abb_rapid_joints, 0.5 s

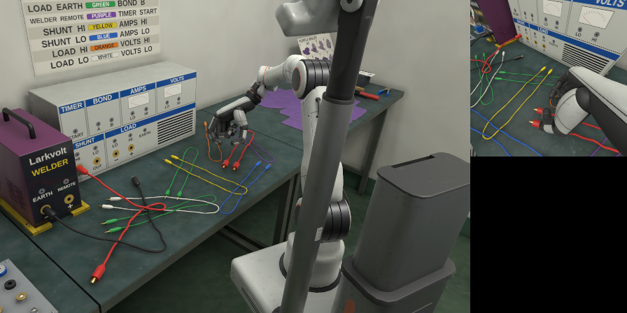R joints 17 27 86 10 95 -90, 591 -1 76, -45 25 -86, 70 70 -16, 16, tips 24 40 155, 24 93 157, 9 62 106, -14 57 94, -30 56 85. Torso joints 370. Base. Camera -485 591 717, 75 -44 -49, -47 -88 8
MoveAbsJ [17.0,27.4,85.7,10.2,94.6,-90.0], vmax, fine, tool0;
g_MoveTo 16.0;
Set_thumb [23.7,40.4,155.1];
Set_index [24.1,93.4,157.0];
Set_middle [9.0,61.9,105.7];
Set_ring [-14.1,56.8,93.6];
Set_little [-29.9,55.9,84.5];
Set_torso [369.6];
Set_base [0.0,0.0,0.0];

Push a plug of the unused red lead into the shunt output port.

MoveAbsJ [21.0,30.1,89.9,19.4,90.3,-102.7], vmax, fine, tool0;
g_MoveTo 15.9;
Set_thumb [23.6,40.4,155.0];
Set_index [23.8,93.4,156.9];
Set_middle [8.9,62.2,105.0];
Set_ring [-14.2,56.7,93.6];
Set_little [-29.5,55.9,84.6];
Set_base [-0.1,-0.1,0.0];
